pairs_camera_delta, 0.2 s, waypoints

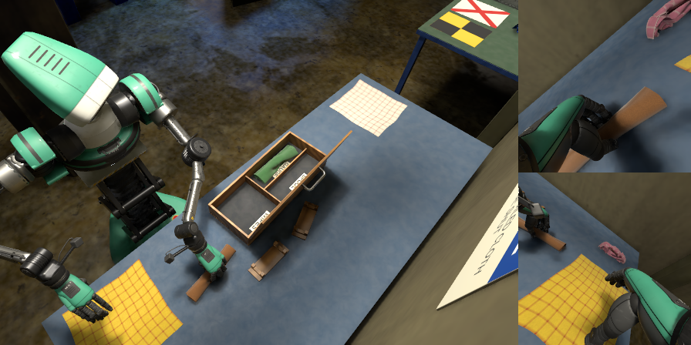R -509 392 1045, 4 51 86, 76 54 -36, 96, tips 15 -12 123, 21 106 124, 4 106 125, -12 107 122, -29 104 102. L -173 373 1236, 1 59 81, -77 -52 38, 22, tips 18 -20 125, 31 -59 126, 4 -56 127, -13 -57 122, -27 -54 109. Base. Camera 2069, 2 -57 -82

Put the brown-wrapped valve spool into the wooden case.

R: position x=+0 y=+0 z=+0 thumb thumb_x=+0 thumb_y=+0 thumb_z=+0 index index_x=+0 index_y=+1 index_z=+0 middle middle_x=+0 middle_y=+0 middle_z=+0 ring ring_x=+0 ring_y=+0 ring_z=+0 little little_x=+0 little_y=+0 little_z=+0 | L: position x=+0 y=-4 z=-6 rotation rx=-0.1 ry=-0.2 rz=+0.0 grip=-15 thumb thumb_x=+2 thumb_y=-47 thumb_z=-18 index index_x=-11 index_y=+22 index_z=-9 middle middle_x=+0 middle_y=+13 middle_z=-6 ring ring_x=+1 ring_y=+6 ring_z=-2 little little_x=+0 little_y=+2 little_z=+0 | base forward=+0 left=+0 turn_left=+0.0
